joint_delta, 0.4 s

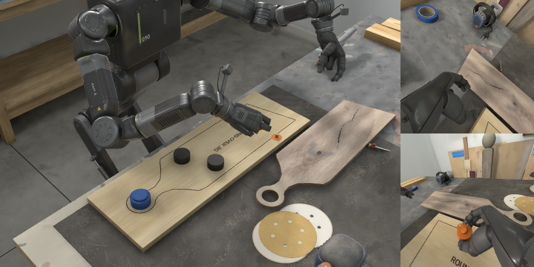R joints 43 24 -34 100 -129 65 -128, 536 -23 94, -6 68 -73, 100 8 0, 35, tips 16 20 124, 24 69 125, 6 69 125, -10 43 57, -21 42 52. L joints 54 43 -25 87 58 -89 93, 590 293 138, 21 -73 -65, -53 -64 56, 54, tips 15 -12 125, 24 -81 126, 7 -81 126, -10 -40 66, -21 -39 59. Torso joints 321. Base. Camera 1127 -984 977, -50 58 -64, 76 65 0

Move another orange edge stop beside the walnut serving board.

R498504502504503499499485t500507499i499496499m500496499r500499500l500500500 L500500499506498498505501t500501500i500500500m500500500r500500500l500500500 B537570467
